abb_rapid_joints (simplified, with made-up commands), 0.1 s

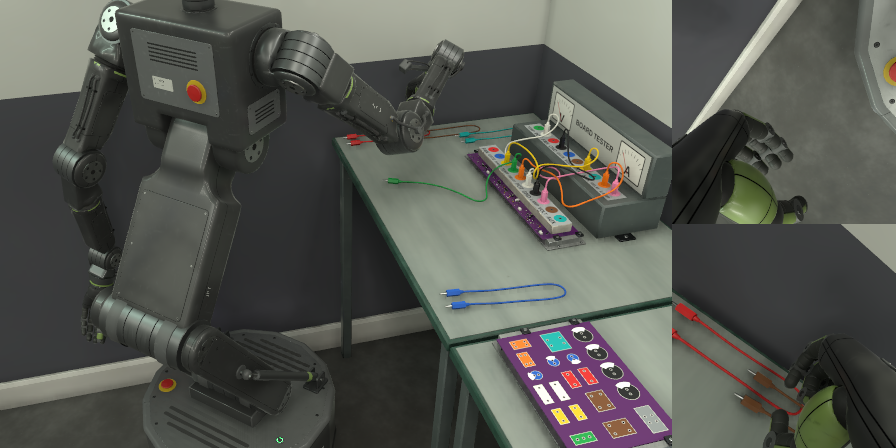R joints 42 19 -12 70 50 -86 -39, 580 -215 877, -8 3 -100, 66 75 -3, 12, tips 17 28 107, 17 66 108, 6 43 74, -10 41 66, -22 39 59. L joints -34 11 -1 44 9 -29 37, -161 304 439, -69 -32 -65, -40 -58 71, 36, tips 15 -21 124, 21 -72 126, 4 -73 125, -12 -73 122, -27 -75 109. Torso joints 445. Base. Camera -993 -900 1668, 72 42 -55, 51 -86 -1
T_ROB_R: MoveAbsJ [42.0,19.4,-11.5,70.2,50.4,-85.7,-39.4], v10, fine, tool0;
T_ROB_R: g_MoveTo 12.3;
T_ROB_R: Set_thumb [17.2,27.6,106.6];
T_ROB_R: Set_index [17.3,66.4,107.9];
T_ROB_R: Set_middle [6.4,43.4,74.0];
T_ROB_R: Set_ring [-10.1,40.6,65.6];
T_ROB_R: Set_little [-21.5,39.2,59.2];
T_ROB_L: MoveAbsJ [-33.5,10.8,-1.3,44.4,9.4,-29.2,37.4], v10, fine, tool0;
T_ROB_L: g_MoveTo 36.1;
T_ROB_L: Set_thumb [15.3,-21.3,124.5];
T_ROB_L: Set_index [21.0,-72.3,125.6];
T_ROB_L: Set_middle [4.1,-72.5,125.2];
T_ROB_L: Set_ring [-12.4,-73.0,121.7];
T_ROB_L: Set_little [-27.2,-75.4,109.2];
Set_torso [445.4];
Set_base [0.0,0.0,0.0];

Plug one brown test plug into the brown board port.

T_ROB_R: MoveAbsJ [47.3,17.9,-9.8,54.0,53.9,-83.4,-45.0], v800, fine, tool0;
T_ROB_R: Set_thumb [17.2,27.5,106.7];
T_ROB_R: Set_index [17.2,66.6,107.6];
T_ROB_R: Set_middle [6.4,43.2,74.3];
T_ROB_R: Set_ring [-10.1,40.5,65.6];
T_ROB_R: Set_little [-21.2,39.3,59.3];
T_ROB_L: g_MoveTo 36.6;
T_ROB_L: Set_thumb [15.4,-21.1,124.5];
T_ROB_L: Set_index [21.0,-72.4,125.7];
T_ROB_L: Set_middle [4.1,-73.2,125.2];
T_ROB_L: Set_ring [-12.5,-72.9,121.7];
T_ROB_L: Set_little [-27.2,-76.0,109.5];
Set_base [0.0,-0.1,0.0];
